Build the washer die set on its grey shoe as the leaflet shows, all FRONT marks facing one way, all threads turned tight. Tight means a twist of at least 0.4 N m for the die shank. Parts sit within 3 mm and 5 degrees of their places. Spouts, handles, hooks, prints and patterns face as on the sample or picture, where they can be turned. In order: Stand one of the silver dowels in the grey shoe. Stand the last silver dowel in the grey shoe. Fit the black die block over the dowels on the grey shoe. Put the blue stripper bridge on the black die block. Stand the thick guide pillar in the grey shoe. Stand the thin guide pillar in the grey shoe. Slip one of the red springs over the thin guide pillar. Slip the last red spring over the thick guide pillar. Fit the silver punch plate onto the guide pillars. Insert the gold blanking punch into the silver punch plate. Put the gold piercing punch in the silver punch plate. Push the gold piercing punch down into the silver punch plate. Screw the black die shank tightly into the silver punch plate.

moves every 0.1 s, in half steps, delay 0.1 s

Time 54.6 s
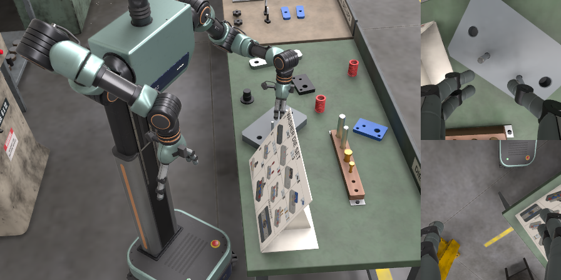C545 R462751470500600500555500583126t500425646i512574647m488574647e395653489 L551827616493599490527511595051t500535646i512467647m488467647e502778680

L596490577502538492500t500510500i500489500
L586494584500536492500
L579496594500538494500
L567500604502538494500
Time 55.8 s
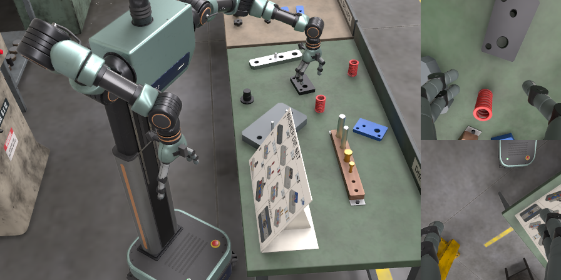C545 R462751470500600500555500583126t500425646i512574647m488574647e395653489 L587832676498600497587503549087t500553646i512448647m488449647e514747696

L482570580504532496500
L487564550502524498500
L493550520502514498500
L496528502
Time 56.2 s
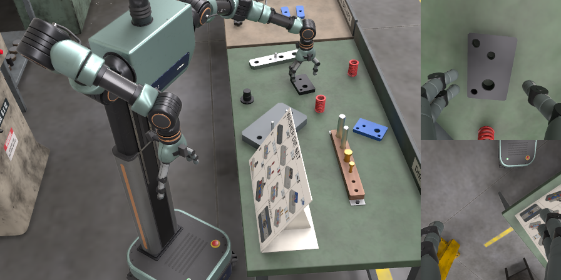C545 R462751470500600500555500583126t500425646i512574647m488574647e395653489 L584846696500600499596501526087t500553646i512448647m488449647e512754694

hold
hold
hold
hold
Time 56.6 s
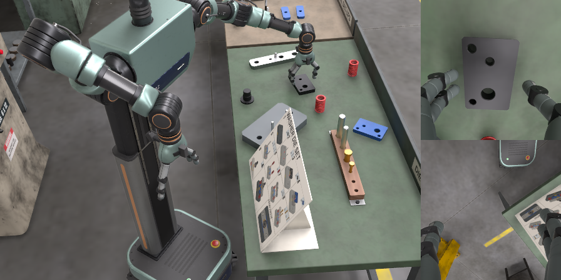C545 R462751470500600500555500583126t500425646i512574647m488574647e395653489 L584850696500600500597500524087t500553646i512448647m488449647e512758692

hold
hold
L498496498
hold
hold
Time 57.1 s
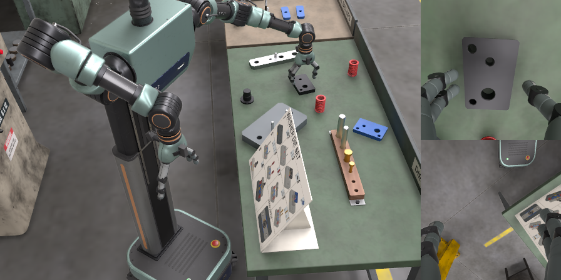C545 R462751470500600500555500583126t500425646i512574647m488574647e395653489 L584850696500600500597500524087t500553646i512448647m488449647e512758692

hold
L494512500
L490526500500502502500
L492530498
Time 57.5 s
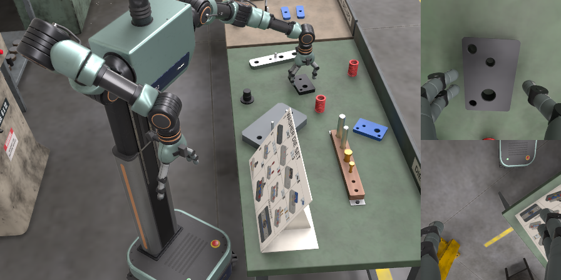C545 R462751470500600500555500583126t500425646i512574647m488574647e395653489 L584851696500600500597500524087t500553646i512448647m488449647e512758692

L496522500
L498512500
hold
L496498500
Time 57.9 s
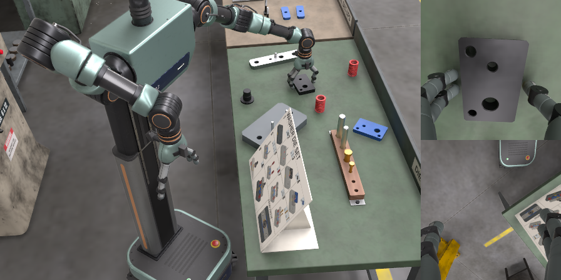C545 R462751470500600500555500583126t500425646i512574647m488574647e395653489 L583856696499600500597501523087t500553646i512448647m488449647e512763688

hold
Lt500493500i500503500m500503500
Li500504500m500504500
hold
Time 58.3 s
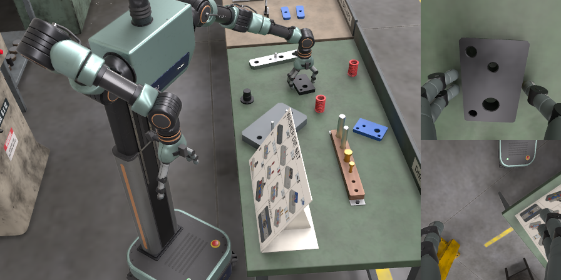C545 R462751470500600500555500583126t500425646i512574647m488574647e395653489 L583856696499600500597501523083t500550646i512449647m488450647e512763688

Lt500503500i500504500m500504500
Li500504500m500504500
Li500504500m500504500
Li500505500m500504500
Li500505500m500505500
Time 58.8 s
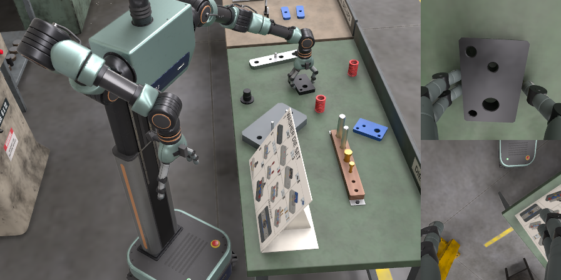C545 R462751470500600500555500583126t500425646i512574647m488574647e395653489 L583856696499600500597501523079t500551646i512454647m488455647e512763688

hold
Lt500495500i500502500m500502500
Lt500483499i500511499m500510499
Lt500470496i500521497m500521497
Lt500462491i500529494m500529494
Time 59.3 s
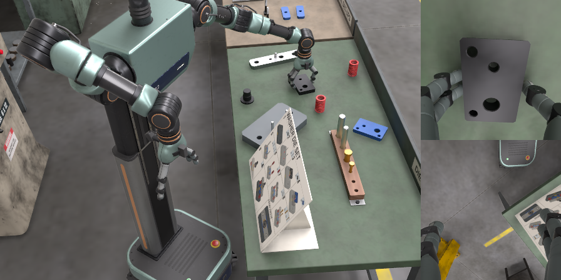C545 R462751470500600500555500583126t500425646i512574647m488574647e395653489 L583856696499600500597501523074t500548646i512457647m488457647e512763688

Li500529494m500529494
Lt500462490i500532493m500532493
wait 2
L498468494500488498500
L498440486500476498500
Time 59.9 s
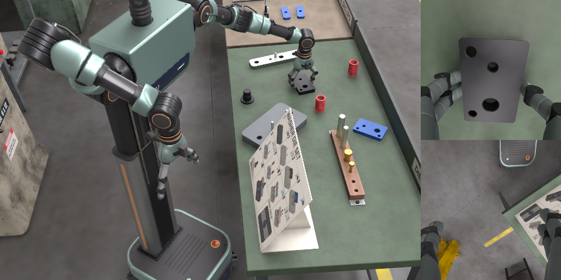C545 R462751470500600500555500583126t500425646i512574647m488574647e395653489 L583856696499600500597501523071t500545645i512457647m488458647e512763688

L501416462500456498500
L498408434500442500500
L495412410500432500500
L489426402500428502500
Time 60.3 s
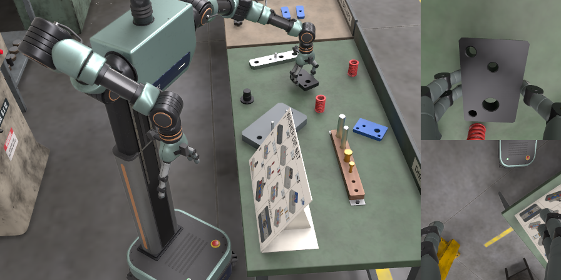C545 R462751471500600500555500583126t500425646i512574647m488574647e395654489 L584844689500600500587500550071t500545645i512458647m488458647e511750696

L483442397498426502500
L479450397498426500500
L471458401498426500500
L465462403500426500500
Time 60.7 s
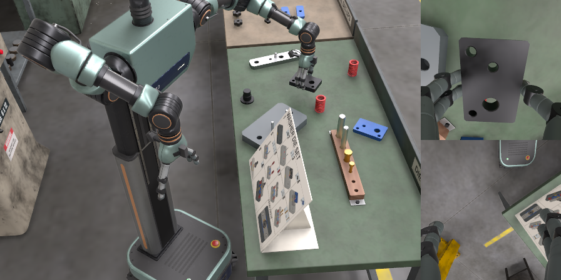C545 R462751470500600500555500583126t500425646i512574647m488574647e395654489 L581832668500600500550500586071t500545645i512457647m488458647e514743698

L457466403500426500500
L451470405498428500500
L444476410498428500500
L440482414498428500500
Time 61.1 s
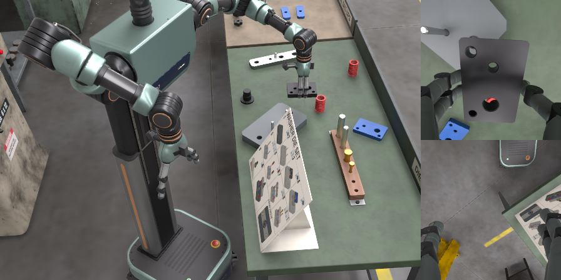C545 R462751470500600500555500583126t500425646i512574647m488574647e395653489 L573827648500600500500500600071t500545645i512457647m488458647e513749696

L436488420498426500500
L438494430498428502500
L449504449500436502500
L465512467500446500500
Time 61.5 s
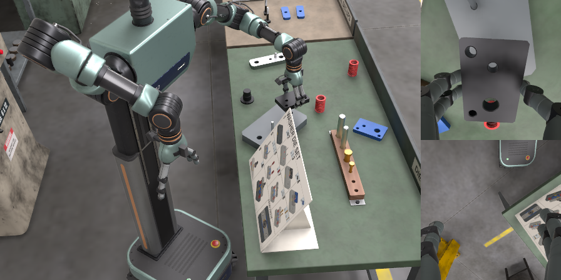C545 R462751470500600500555500583126t500425646i512574647m488574647e395653489 L563826633501600499456501590071t500545645i512457647m488458647e507763691

L480510485500468500500
hold
hold
L498490500
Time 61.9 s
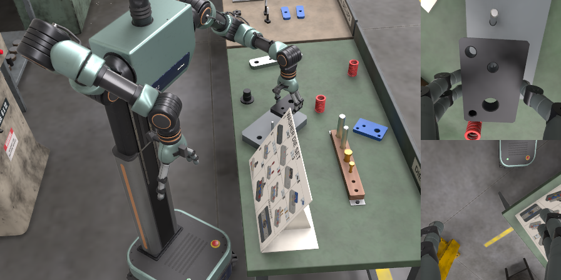C545 R462751470500600500555500583126t500425646i512574647m488574647e395653489 L557829627501600500430501571071t500545645i512457647m488458647e503771686

hold
L496496498
L496502498
L498506498
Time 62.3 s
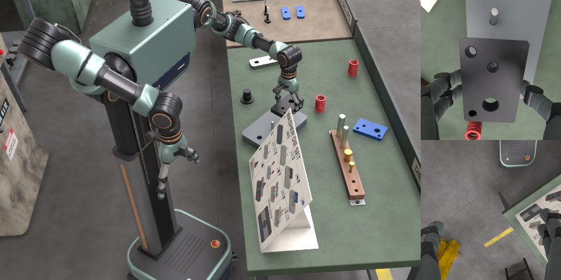C545 R462751470500600500555500583126t500425646i512574647m488574647e395653489 L557829627500600500430501571071t500545645i512457647m488458647e503772686

L498504500500500498500
L498504502
L496504504
L496514506
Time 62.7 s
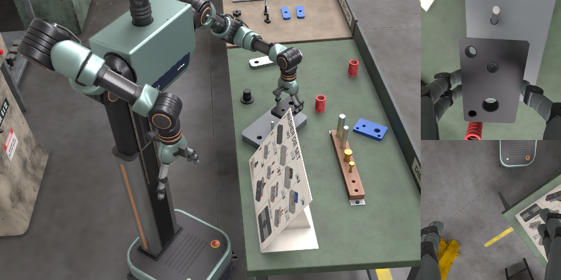C545 R462751470500600500555500583126t500425646i512574647m488574647e395653489 L557831627501600499430501571071t500545645i512457647m488458647e502773685

L496524508
L498532508
L498540506
L498544506
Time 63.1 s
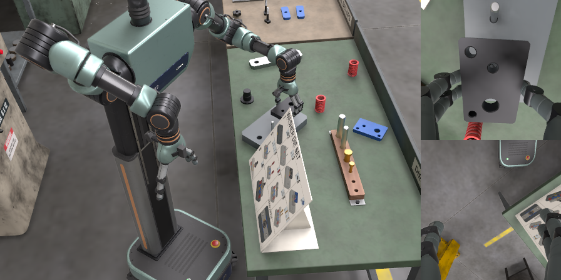C545 R461751470500600500555500583126t500425646i512574647m488574647e395653489 L557833627502600499430502571070t500545645i512458646m488458646e501774684

L496542506500498502500
L496532506
Li500530494m500530494
hold
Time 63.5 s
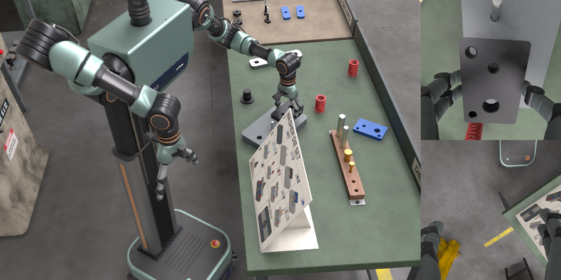C545 R461751470500600500555499583126t500425646i512574647m488574647e395653489 L558837627502600499430502571070t500546645i512458646m488458646e499777682

hold
L496508504
L498492500
L496474496
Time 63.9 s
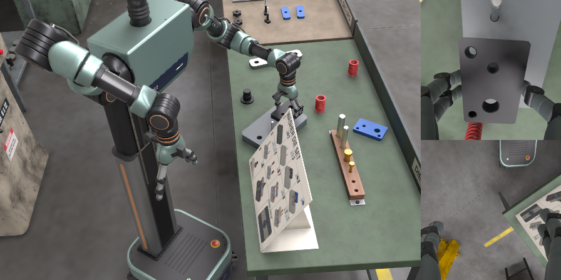C545 R461752470500600500555500583126t500425646i512574647m488574647e395653489 L557837627502600499430502571070t500545645i512458646m488458646e499777682

L486454490
L463442469
L439444446
L428462432
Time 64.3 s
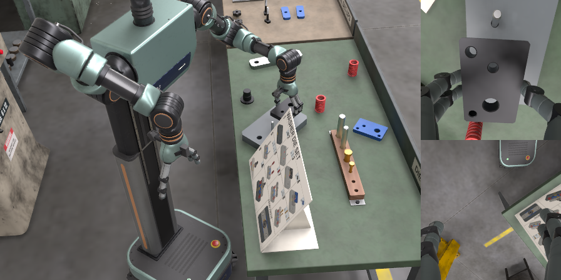C545 R463751470500600500555500583126t500425646i512574647m488574647e395653489 L555831625501600499429501571071t500545645i512458646m488458646e500776683

L434480436
L449498451
L471508471
L488508490
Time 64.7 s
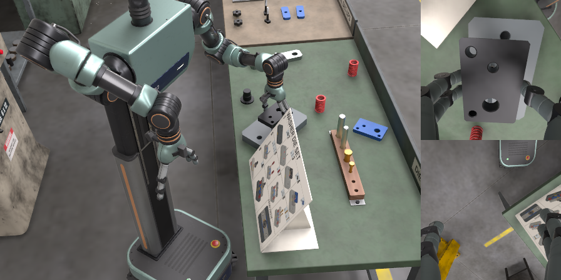C545 R462751470500600500555500583126t500425646i512574647m488574647e395653489 L542827612501600499429502571071t500545645i512458646m488458646e490789670

hold
hold
L496492504
hold
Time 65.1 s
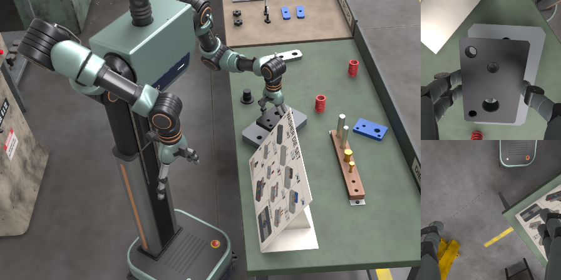C545 R462751470500600500555500583126t500425646i512574647m488574647e395653489 L541829611501600499429501571071t500545645i512458646m488458646e487791666

hold
L496498500500500498500
L496502502
L494504502
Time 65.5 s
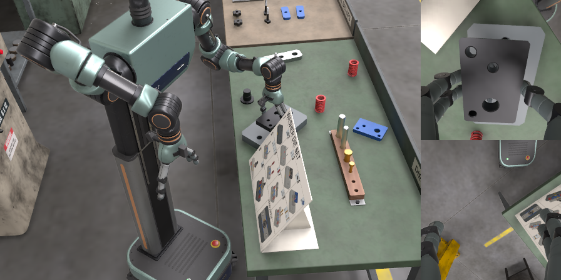C545 R462751470500600500555500583126t500425646i512574647m488574647e395653489 L541830611502600499429502571071t500545645i512458646m488458646e487791667

L498504502
L498504502
L500504504
L498514504
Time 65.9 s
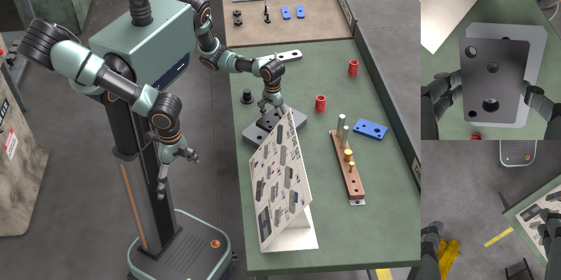C545 R462751470500600500555500583126t500425646i512574647m488574647e395653489 L541832611502600499429502571071t500545645i512458646m488458646e485791667

L498522506
L498526504
L498530504
L498532504
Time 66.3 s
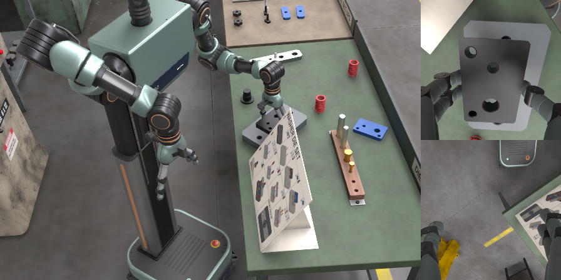C545 R462751470500600500555500583126t500425646i512574647m488574647e395653489 L541835612502600499429502571071t500545645i512458646m488458646e484791667

L498528504
L496524506
L496524506502500502500
L498522506
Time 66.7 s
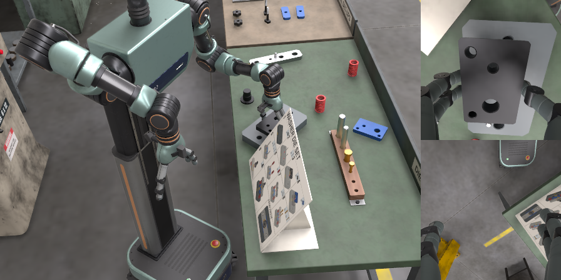C545 R461751470500600500555499583126t500425646i512574647m488574647e395653489 L541837611503600499429503571071t500545644i512458646m488458646e483792665

hold
L498520506
L498508504
L496494502
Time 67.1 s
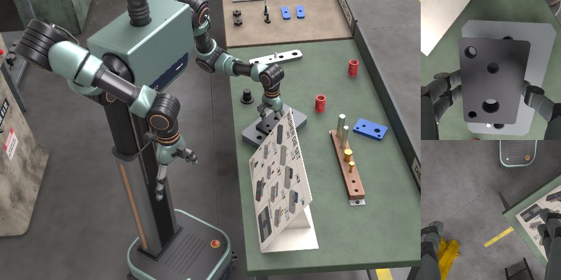C545 R461751470500600500555499583126t500425646i512574647m488574647e395653489 L541837611503600500430502571070t500545644i512458646m488458646e483792665

L500480510
L503468522
L511464548
L514474564
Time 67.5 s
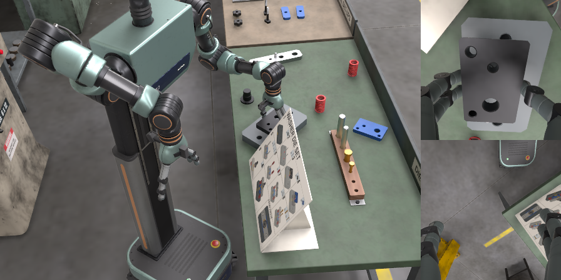C545 R463751470500600500555500583126t500425646i512574647m488574647e395654489 L542835613502600500429501571071t500545645i512458646m488458646e485790669

L512490554
L507504530
L502504510
hold
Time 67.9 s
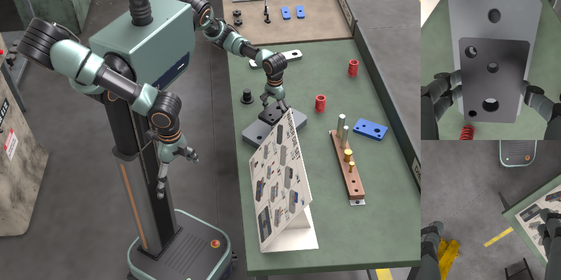C545 R462751471500600500555500583126t500425646i512574647m488574647e395653489 L545834624502600500429502571071t500545645i512458646m488458646e493778684

hold
hold
hold
hold
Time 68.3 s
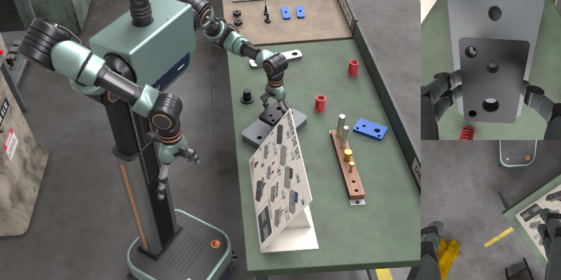C545 R462751470500600500555500583126t500425646i512574647m488574647e395653489 L545834623502600500430501571071t500545645i512458646m488458646e493778685

L496494502
L496494502
hold
hold
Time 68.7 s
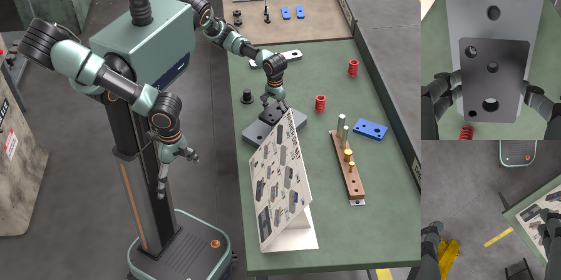C545 R462751470500600500555500583126t500425646i512574647m488574647e395653489 L545835624502600500430501571071t500545645i512458646m488458646e493777685

hold
hold
L498494500498500500500
L500498498
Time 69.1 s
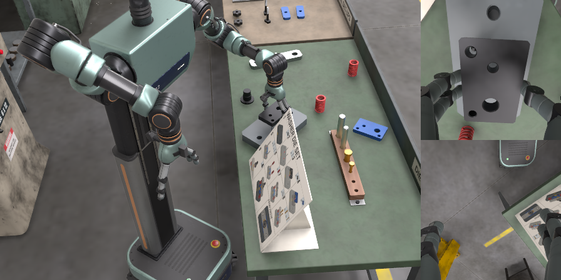C545 R462751470500600500555500583126t500425646i512574647m488574647e395653489 L545835624502600500430502571071t500545645i512458646m488458646e493777685

L500506498
L498512498
L496514500
L496512500
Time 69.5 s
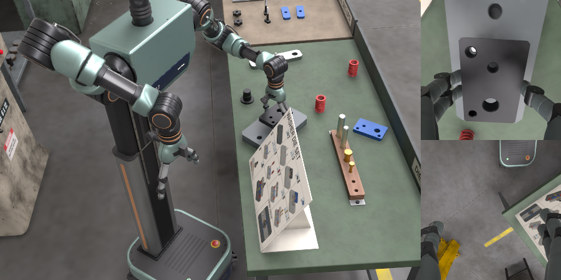C545 R462751470500600500555500583126t500425646i512574647m488574647e395653489 L545838623502600499430502571071t500545645i512458646m488458646e491779684

L496506502
hold
hold
hold
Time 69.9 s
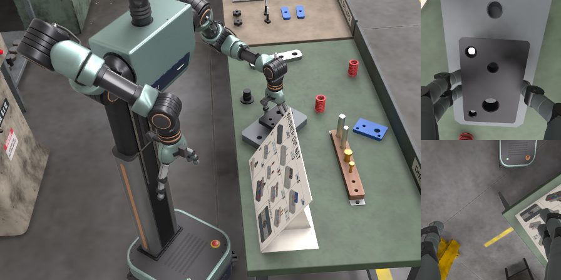C545 R462751470500600500555500583126t500425646i512574647m488574647e395653489 L545840624502600499430502571071t500545645i512458646m488458646e490780683

hold
hold
L498492500
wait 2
L498502502
L498514504
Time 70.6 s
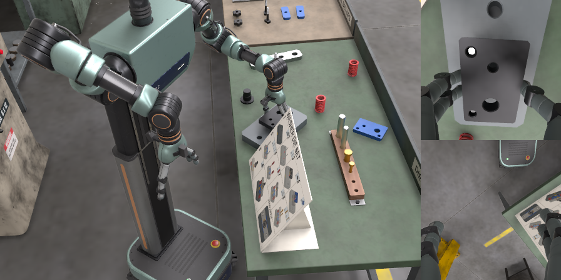C545 R462751470500600500555500583126t500425646i512574647m488574647e395653489 L545840624502600499430502571071t500545645i512458646m488458646e490780682

L498522506500500502500
L498526506
L498528506
L498530506
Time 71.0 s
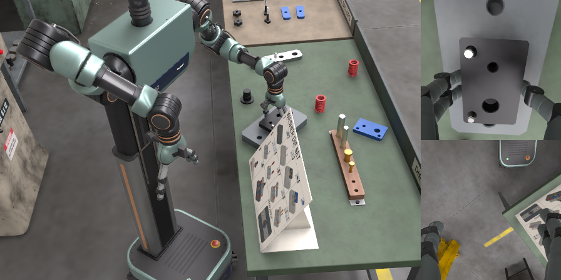C545 R462751470500600500555500583126t500425646i512574647m488574647e395653489 L545845624501600498430502571071t500545645i512458646m488458646e488782681

L498526506
L498522506
hold
L496520508
